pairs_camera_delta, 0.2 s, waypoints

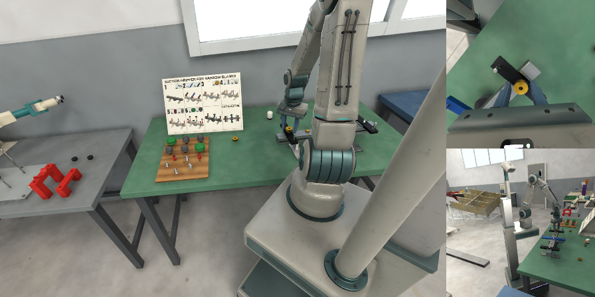R 288 -87 905, 9 77 63, -81 -31 50, 40. Base. Camera 1451, -9 -77 -63

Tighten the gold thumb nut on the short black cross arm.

position x=-1 y=+0 z=+0 rotation rx=+0.0 ry=+0.1 rz=+0.1
